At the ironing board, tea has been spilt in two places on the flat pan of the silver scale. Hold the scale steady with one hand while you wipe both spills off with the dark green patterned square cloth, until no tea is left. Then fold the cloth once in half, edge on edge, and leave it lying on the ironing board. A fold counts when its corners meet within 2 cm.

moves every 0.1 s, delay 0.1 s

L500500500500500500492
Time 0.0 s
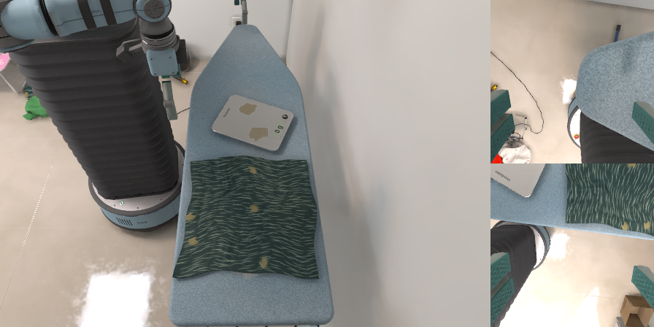C555 R462643395500600500514500401120e403587381 L499705572500600500514500401120e441637564

L504495495499501499500
L510488488496501497480
L515483476492503495500
L515484464489504494486
L513485453486505495500
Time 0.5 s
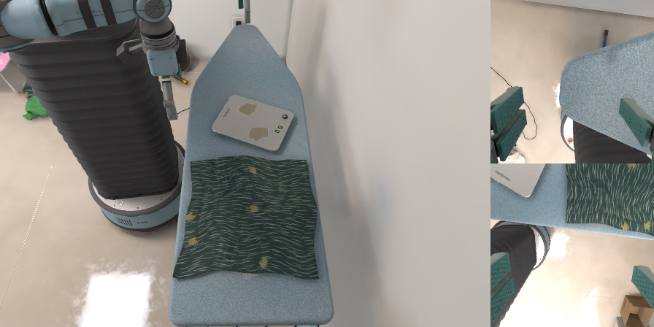C555 R462643395500600500514500401120e403587381 L504700565505600493511492401098e442634563

L509488449484506496482
L506489449483506497500
L503490448483506497482
L501490448483505497500
L498491448482505498483
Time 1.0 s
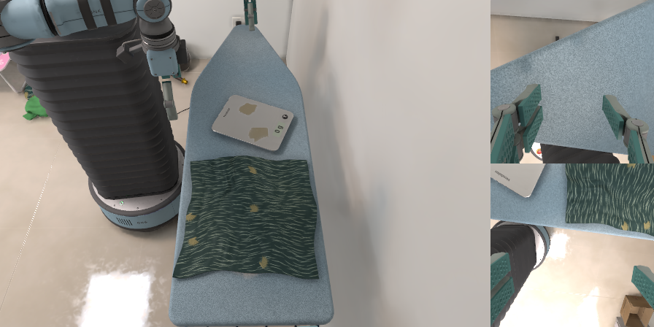C555 R462643395500600500514500401120e403586381 L508694539509593466500466406062e443631557

L496490447482505499500
L495488447482505499483
L493487449482504500500
L492486449481504500482
L491485451481504500500
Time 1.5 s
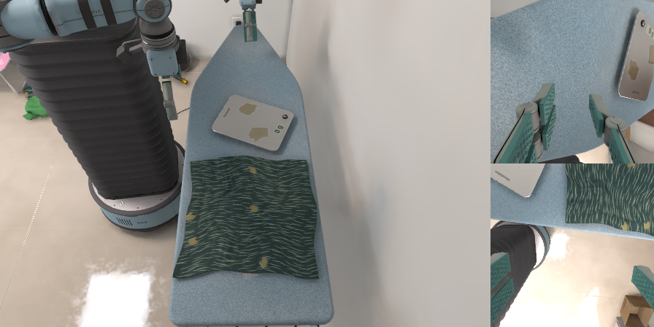C555 R462643395500600500514500401120e403586381 L506688510507577436492437423030e443633550

L489483452481504501482
L489482455481503501500
L488480455481502502500
L488479457481502502500
L487478459481502502500
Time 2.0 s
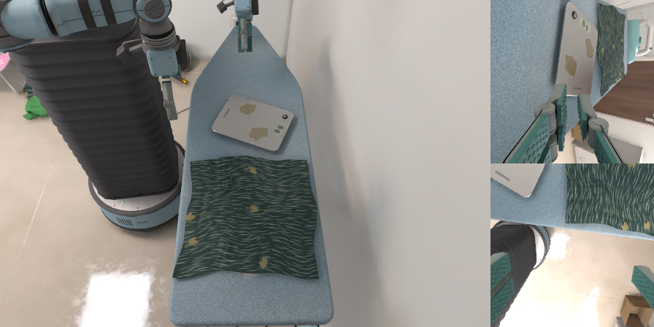C555 R462643395500600500514500401120e403586381 L501678486502552415490415448012e442634543

L488477462481501502500
L488476464481501503500
L489477468483501503500
L492480476486500503500
L494487485491500502500
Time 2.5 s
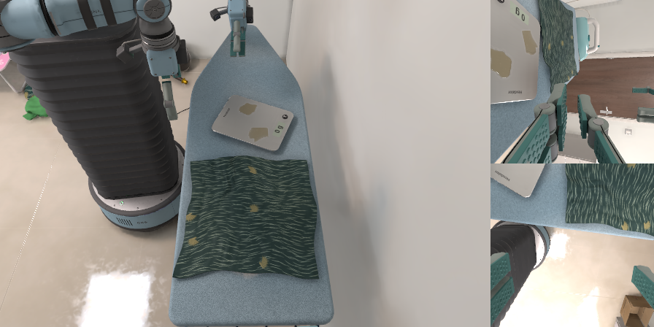C555 R462643395500600500514500401120e403586381 L496668470499528404492404472012e440636538

L497494494495500501500
hold
hold
hold
R501499499500500499500
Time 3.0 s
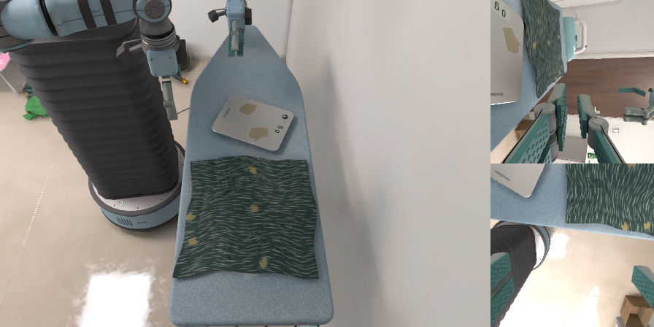C555 R462643395500600500514500401120e403587381 L495665467499522402494403478012e439636537

R505500493500501497500
R513500484500502493500
R521502474500503488500
R528504465500505485500
R534510460500507484500e506552494
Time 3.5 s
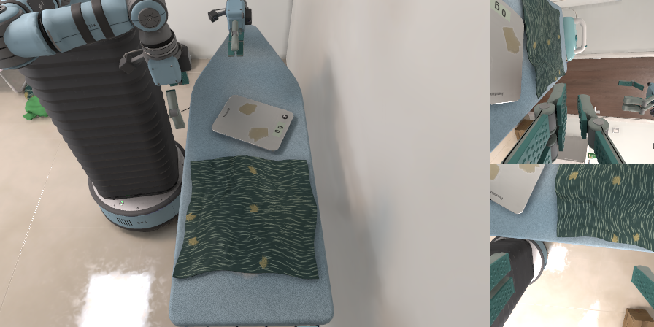C555 R468643387512599501511500401120e403594379 L495665467499522402494403479012e439636537

R537516461499508484500e517557500
R540524468500509487500
R542531480501509491500 L500500500
R545535497501507495500
R545534513501504498500
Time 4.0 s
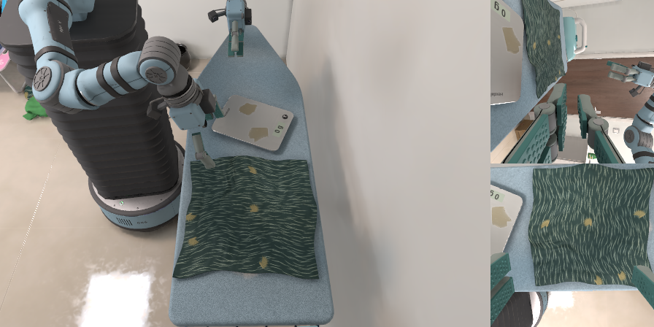C555 R487655372532595503497504400120e413623381 L495665467499522402494403478012e439636537

R543529528501501501500
R539521537500498503500
R533514540500496504500
R525507536499496504500
R516503526499497503500
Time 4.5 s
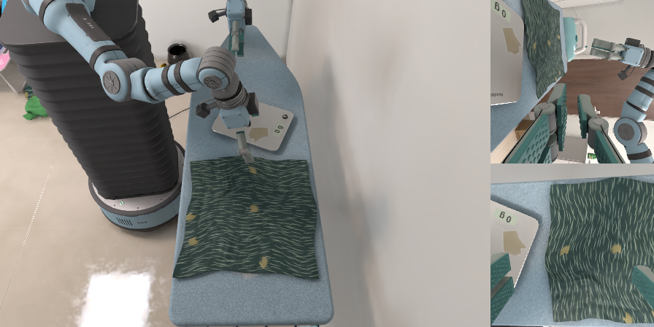C555 R507667387528596507500507400120e437635400 L495665467499522402494403478012e439636537

R509500514
hold
R500500501 L499499500
R499500500
hold
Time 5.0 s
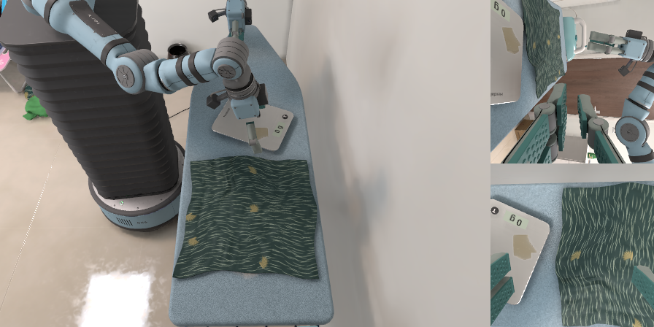C555 R510667392526596506501506400120e443635407 L495665467499522402494403478012e439637537

R500501500 L500502501
R500505501e500505500 L500506501e501502500
R500512501e500513500 L500513500e501511500
R500520500e500520500 L500520500e501519500
R500526500e499524500 L501525500e501520500
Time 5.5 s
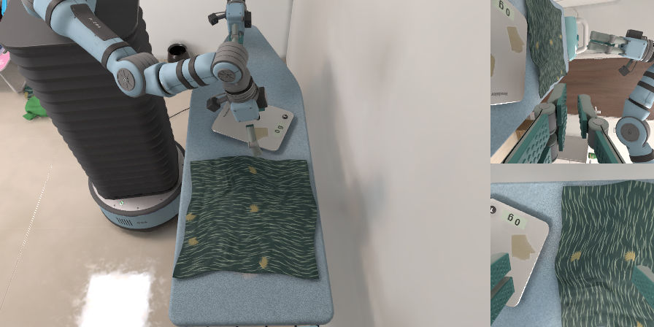C555 R510671393526596506501506400120e443638407 L495669467499522402494403478012e439638537

R500528500e499525500 L501527500e501520500
R500526500e499525500 L501526500e501522500
R499524500e500524500 L500525500e500523500
R499522500e500523500 L500522500e500524500
R500522500e500523500 L500522500e500524500
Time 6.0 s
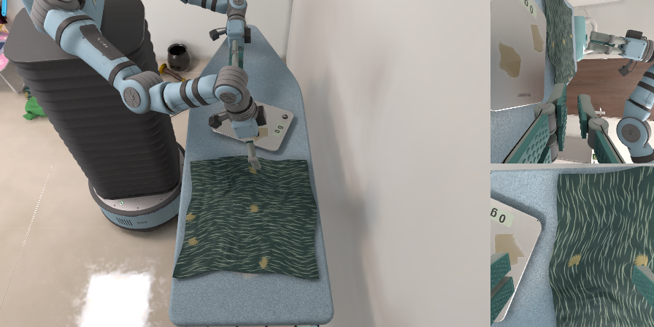C555 R510685392526596506501506400120e442651407 L495683467500522402494403478012e440650537

R500523500e500523500 L501523500e500523500
R500524501e500524500 L501525500e500524500
R500523501e500523500 L501523500e500524500
R500520500e501521500 L500521500e500523500
R499516500e501519500 L500516500e499525499
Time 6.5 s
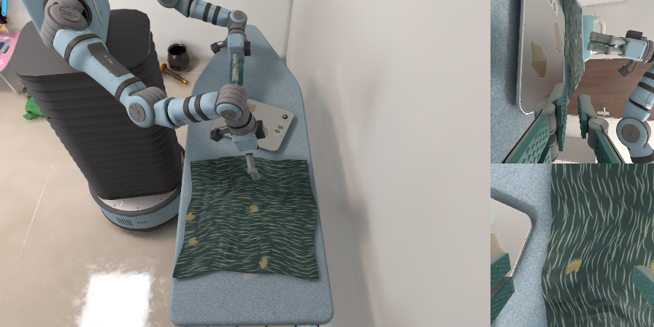C555 R510697392526596506501506400120e442663407 L495695467500522402494403478012e440662537

R499510500e501513500 L500510500e498519499
Le499508500
hold
hold
L499501501
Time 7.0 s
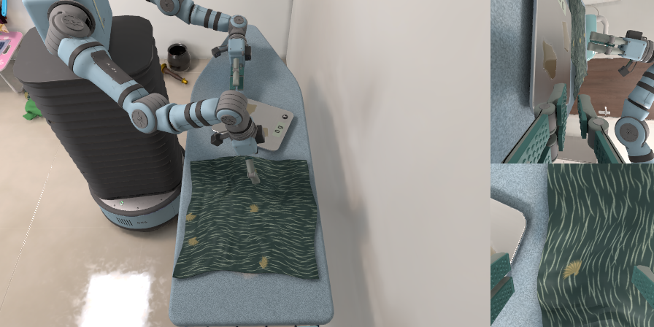C555 R510701392526596506501506400120e443669407 L495699467499522402494403478012e440669537

hold
R500502501500499500482 L499502500
R500504501 L498504500500500501500
R500506500500500500460 L498505500
R501507500 L498504500e498506500
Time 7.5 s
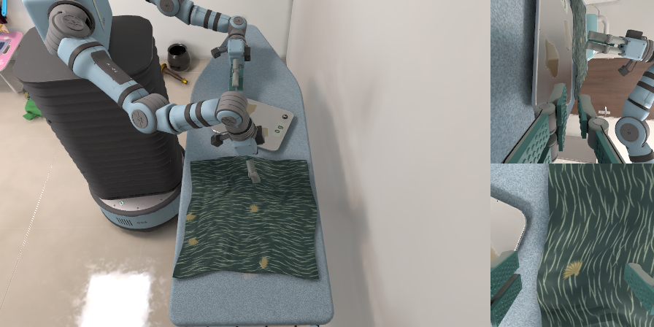C555 R510702393526596506502506400099e443669407 L495700467499522402495402478012e439670537

R501507500 L499502500e497506499
Le498503499
hold
hold
hold
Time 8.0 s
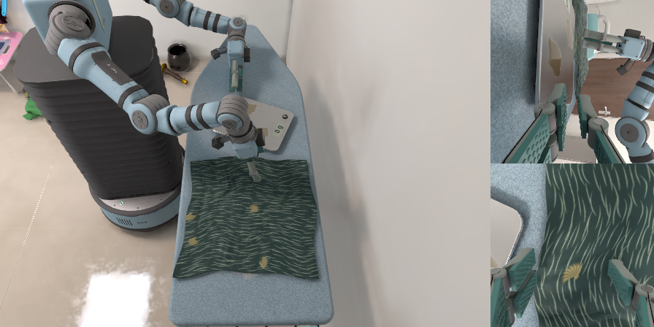C555 R510704392526596506502506400079e442670407 L495700467499522402495403478012e439671537

L500501500
L500502500
L500502501
L500503501
hold
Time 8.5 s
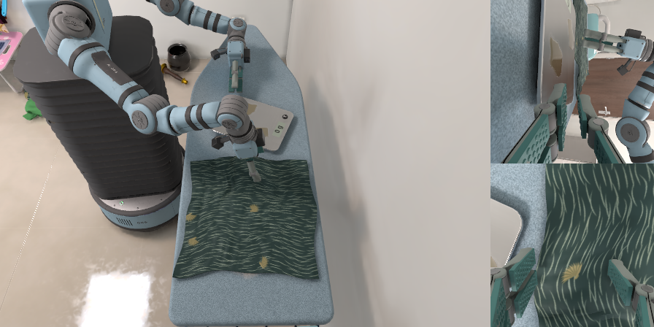C555 R510704392526596506502506400079e442670407 L495701467499522402495402478012e440670537

L499502501500499501500
L500502501
hold
L499501500
hold
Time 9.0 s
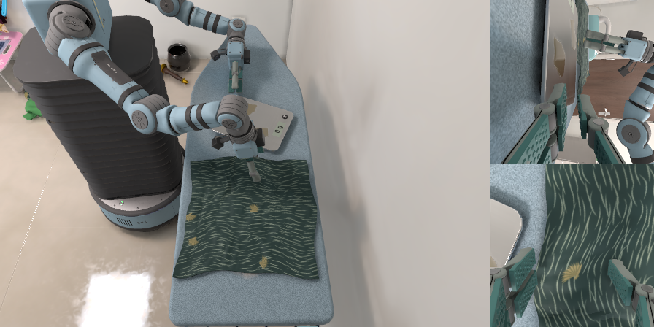C555 R510704392526596506502506400079e442670407 L495702467500522402496402478012e439671537

hold
hold
hold
R500501501 L500501500
R500502501 L500502500
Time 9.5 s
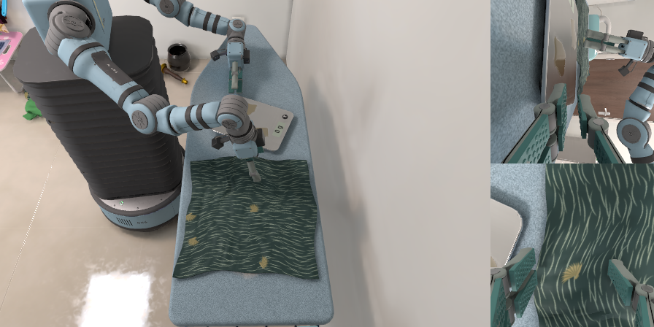C555 R510704392526596506502506400079e442670407 L494702467500522402496402478012e439671537

R500503500 L500503501
R499503500e500504500 L500503501e501502500
R499504500e500505500 L500504500e500505500
R500504500e500505500 L500504500e500506500
R500503500e501504500 L500503500e500504500
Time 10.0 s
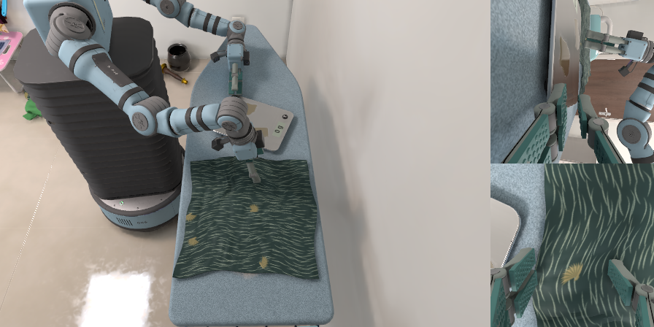C555 R510706393526596506502506400079e442672407 L494704467500522402496402478012e439672537

R500503500e500504500 L499504500e500504500
R500503500e500503500 L499503500e501504500
R500499500e500499500 L500499500e500499500
hold
hold
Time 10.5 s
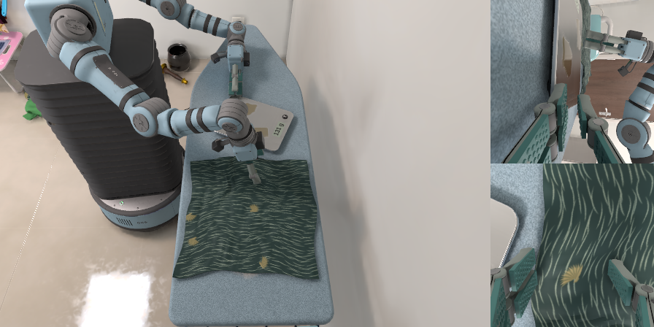C555 R510706392526596506502506400079e442673407 L495705467500522402496402478012e439673537

hold
hold
hold
L499501500
hold
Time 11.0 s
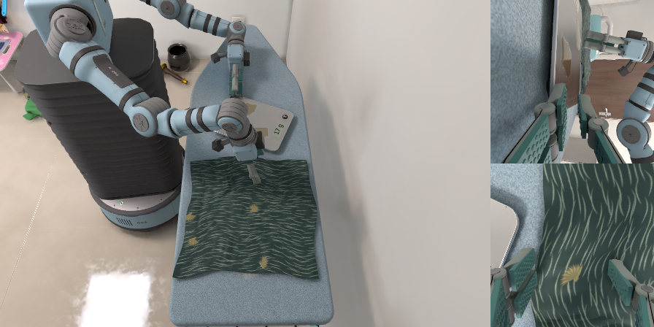C555 R510707392526596506502506400079e442673407 L495705467500522402496402478012e439673537

L499502501
hold
hold
hold
hold
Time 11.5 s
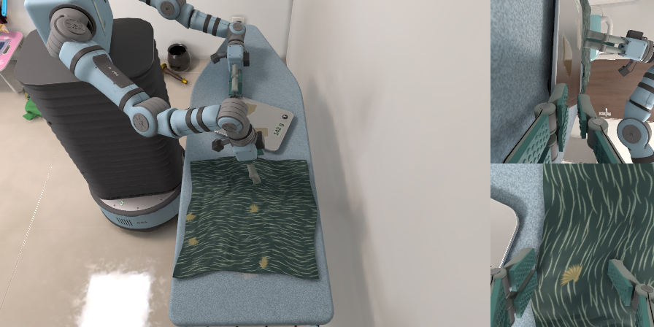C555 R510707392526596506502506400079e442673407 L494705467500521402496402479011e439673537

R500500500500500500487 Le504489501
R500501500500500500470 L500502501
R500502500
R500503500500500500480
R500504501 L500502501
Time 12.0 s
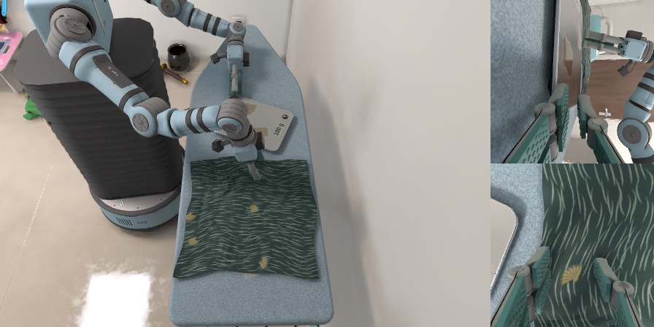C555 R510707392526596506502506400046e442673407 L494705467500521402496402479011e440671537

R500505501
R500504500
Le501496500
hold
L500501500
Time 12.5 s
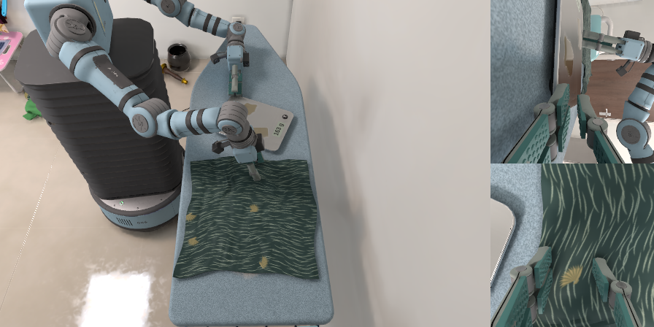C555 R510709393526596507502506400045e442674407 L494706467500521402496402479011e440671537

hold
hold
R500502500
hold
R500502500
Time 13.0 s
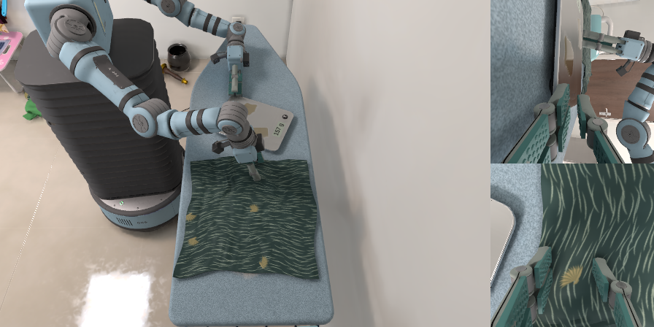C555 R510709393526596507502506400045e442674407 L494706467500521402496402479011e440671537

hold
R500503500500500500490
R500503500500500500490
R500502499501500500490
R501503498502500500490
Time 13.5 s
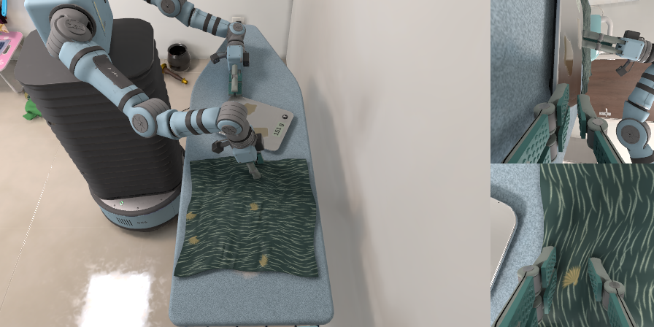C555 R510709393526596507502507400034e442674407 L494705467500521402496402479011e440671537

R501503498503500500490
R501503498502500500490
R500503498502500500490
R501504499501500500491
R501504499500500500493
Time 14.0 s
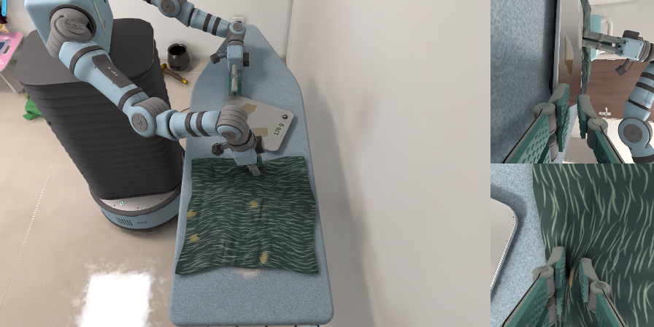C555 R510709392526596512501512401013e442672406 L494705467500521402496402479011e440671537

hold
R501503499499500500495
hold
hold
hold
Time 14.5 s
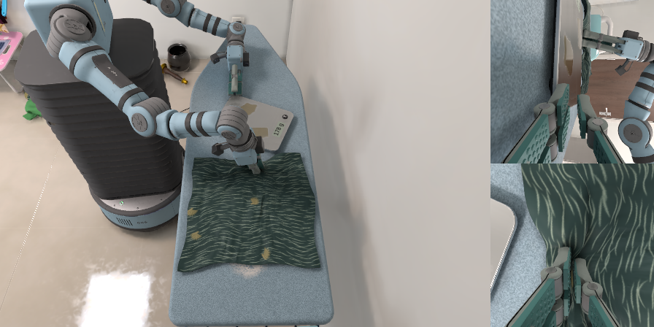C555 R510709392526596512501512401002e442672406 L494705467500521402496402479011e440671537

hold
R501494502500499499500
R502486505499499497500
R502479509498499496500
R502477512499499495500
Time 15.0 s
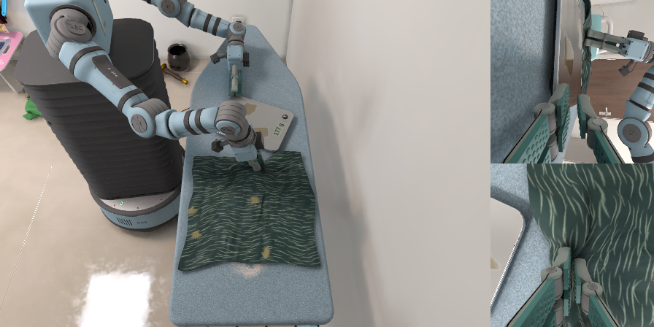C555 R511705394529595510502510401002e442673406 L494706467500521402496402479011e440672537

R503480518502499494500
R504488524505499494500
R503494530508499494500
R503498533509499494500
R503502532509498494500
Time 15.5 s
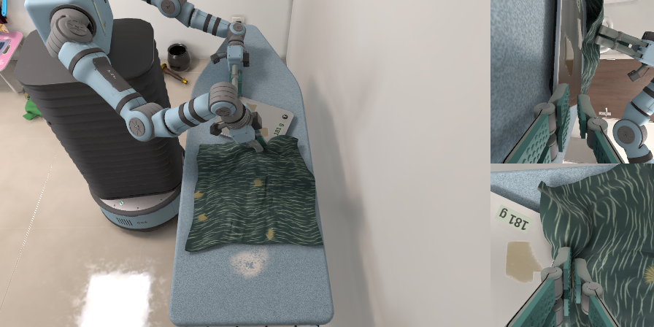C555 R512698405538591516505515401002e439676405 L494706467500521402496402479011e440672537

R503505529508498495500
R502508523506499496500
R501511520504499497500
R501512517503499498500 Le500496500
R501510513503499499500
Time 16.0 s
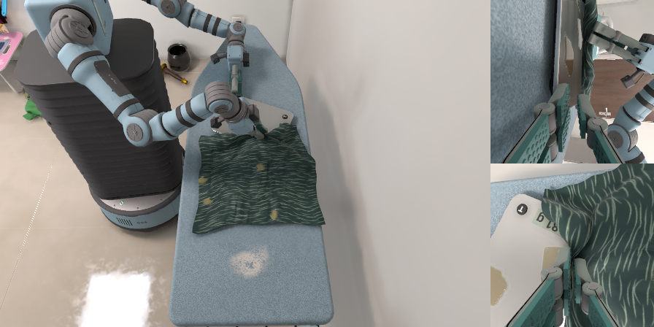C555 R513702418544586525508524403002e436682406 L494706467500521402496402479011e440672537

R501506507
hold
hold
hold
R500500500 L500502500
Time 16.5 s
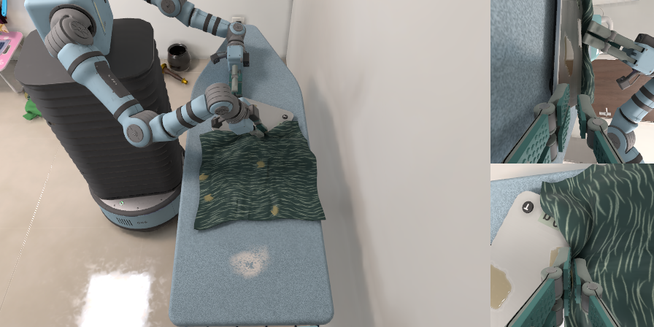C555 R513704421545585527509526404002e435684407 L494706467500521402496402479011e440671537

L500504500
L500505500e500502500
Le500501500
hold
hold
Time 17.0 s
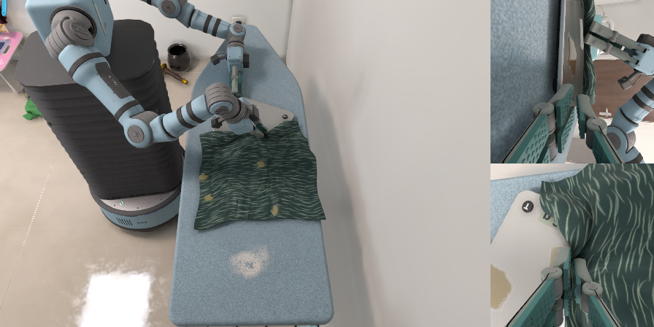C555 R513704421545585527508526404002e435685407 L494707467500521402496402479010e440672537

hold
hold
L500501500501500500488
hold
hold
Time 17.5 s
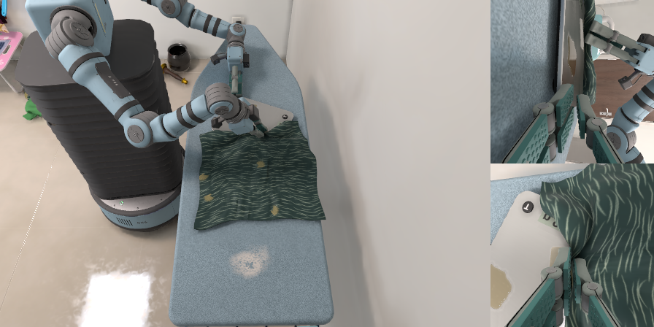C555 R513704421545585527508526404002e435685407 L494707467500522402496403478008e440672537

hold
L500502501
hold
hold
hold
